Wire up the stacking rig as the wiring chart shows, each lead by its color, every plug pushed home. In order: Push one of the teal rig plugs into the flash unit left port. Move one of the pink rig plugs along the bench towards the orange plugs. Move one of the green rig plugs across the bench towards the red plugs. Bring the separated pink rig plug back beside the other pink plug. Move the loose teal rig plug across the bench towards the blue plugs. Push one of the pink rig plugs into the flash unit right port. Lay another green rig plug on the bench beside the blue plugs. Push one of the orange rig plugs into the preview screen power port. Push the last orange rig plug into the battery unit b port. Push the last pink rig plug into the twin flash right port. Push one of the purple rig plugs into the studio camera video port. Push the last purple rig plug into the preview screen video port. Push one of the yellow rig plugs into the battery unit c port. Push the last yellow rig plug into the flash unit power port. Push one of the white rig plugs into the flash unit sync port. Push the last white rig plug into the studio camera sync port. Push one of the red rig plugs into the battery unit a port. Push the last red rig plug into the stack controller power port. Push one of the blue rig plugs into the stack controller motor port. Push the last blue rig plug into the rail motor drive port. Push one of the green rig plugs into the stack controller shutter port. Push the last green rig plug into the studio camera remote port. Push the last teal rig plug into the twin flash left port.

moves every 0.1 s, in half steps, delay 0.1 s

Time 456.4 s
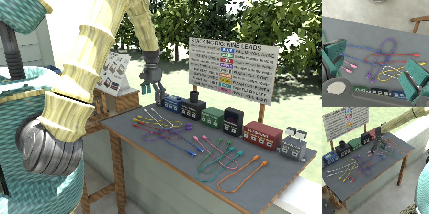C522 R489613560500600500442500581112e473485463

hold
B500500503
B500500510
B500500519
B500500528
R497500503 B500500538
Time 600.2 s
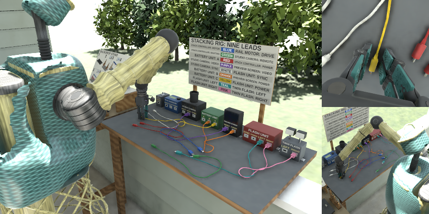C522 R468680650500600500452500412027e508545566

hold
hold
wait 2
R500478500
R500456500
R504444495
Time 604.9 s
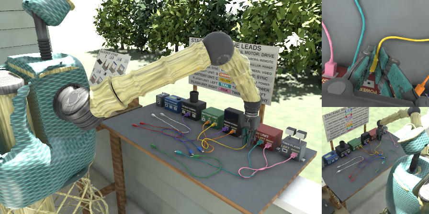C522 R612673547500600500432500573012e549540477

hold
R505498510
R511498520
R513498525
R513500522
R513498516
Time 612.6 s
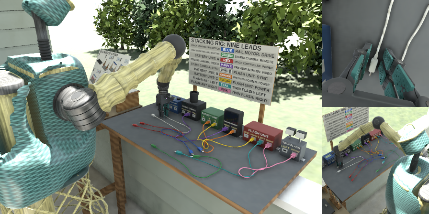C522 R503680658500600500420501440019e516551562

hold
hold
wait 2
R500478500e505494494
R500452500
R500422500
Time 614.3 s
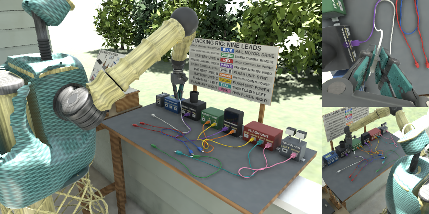C522 R531635626500600501403501478012e526518521

R588466399499540502500
R590478396499540502500e519478408
R590492393497540500500e519488414
R592508394498542499500e517496422
R588524399498540499500e518502431
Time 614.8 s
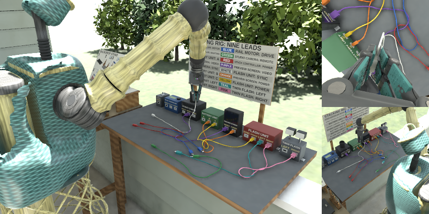C522 R555631598500600501401499515012e531513496

R586538400498538499500e520510438
R584548403498538499500e520516446
R582558405498538499500e522522453
R580562408498536499500e523526459
R580566411498534499500e524532466
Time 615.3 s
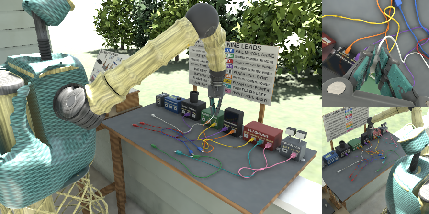C522 R578645572500600500413500549012e538519481

R580570416498534499500e526538470
R580574423500534500500
R578578435500530500500
R568572461498522499500
R554566486500514497500
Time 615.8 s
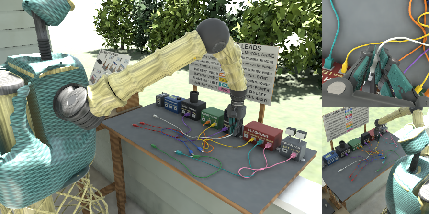C522 R599665553499600500430499571012e546531477

R536550507500506497500
R521532516500502497500e513532522
R509514513
hold
hold
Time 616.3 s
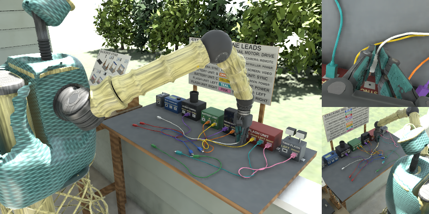C522 R605673555500600500432500574012e549539481

hold
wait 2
R499498502
R497498503
hold
hold
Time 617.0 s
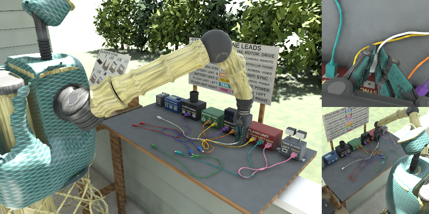C522 R605673555500600500432500573012e548538481

hold
R503498508
R507498517
R510498519
R511498518
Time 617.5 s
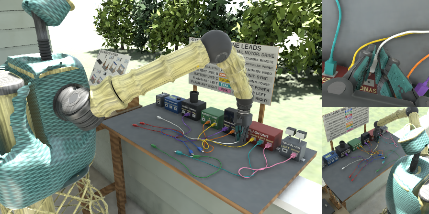C522 R606673557500600500432500573012e549540484

R509498513
R509498511
R508498509
R508498509
R509498511
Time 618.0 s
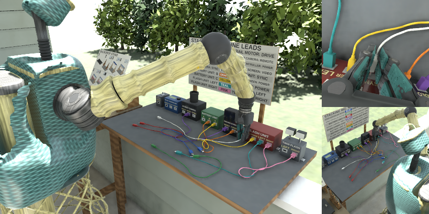C522 R608672560500600500432500574012e549541486

R509500511
R509500511
R511500512
R514500515
R515500516
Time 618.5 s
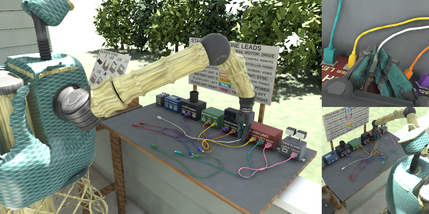C522 R610672562499600499432500573012e550543488

hold
hold
R505500504
R500500500503500497514
R498500499
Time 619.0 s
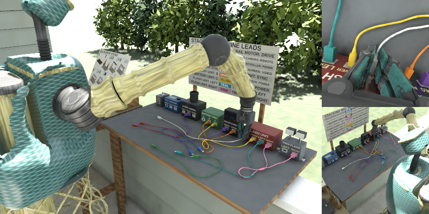C522 R611673562499600499432500574012e550543488

hold
hold
R497494500
R492480493
R487466491500498500509e494478476
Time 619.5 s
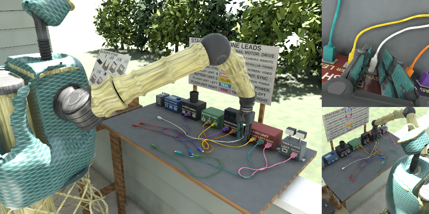C522 R610672562500600500432500573026e549541487

R476462497500494500500
R464470511500490500500
R444482534500480500500
R427492553499470502500
R410496567499462502500e488484535
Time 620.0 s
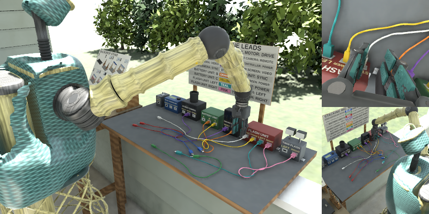C522 R600665566500600501424500565035e546534487

R401498575500458500500e487486539
R397500580500456500500e485488548
R397502583500456500500e485492554
R395502584500456500500e486496556
R397502580500456500500
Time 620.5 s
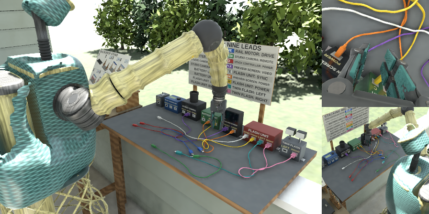C522 R573665587501600500405501530035e542531501

R397502580500456503500
R398502581500456503500e483504562
R397504583502454501500e482508564
R398504581502456501500e479508564
R399502580500456500500e476512567
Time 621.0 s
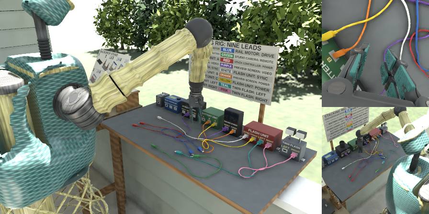C522 R545666609500600500401500488035e536531519

R397502583500454500500e474514570
R398502581502456501500e471516570
R398502581502458501500e468518570
R401504578502458501500e468522570
R407504573500460500500e468524568
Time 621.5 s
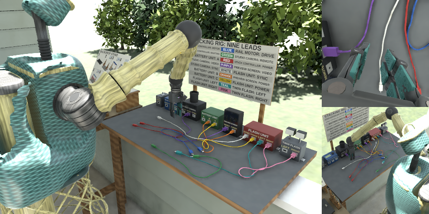C522 R517667631500600500415500448035e527536539

R419506563500466500500
R436508550502474501500
R454510534502484501500
R473508522502490501500
R485504511
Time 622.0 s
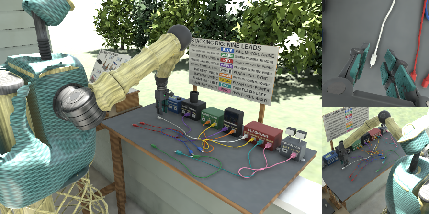C522 R499669645500600499430500428035e521540551

hold
hold
R501500498
hold
hold
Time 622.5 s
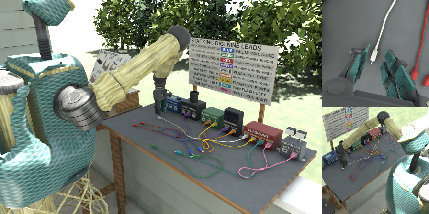C522 R498669646500600500431500427035e520541551

hold
R501500498
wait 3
R500516500500500500492
R501530498e505520507
R501532498e505520507
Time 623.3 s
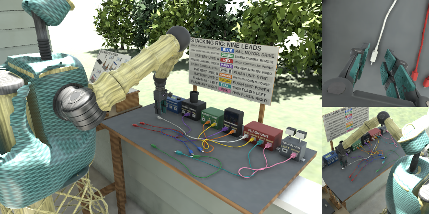C522 R498672646500600500431500427027e521543552

R501524498e502514507
R498518499501500498500e499510507
R497516500
R500516500
R500516500
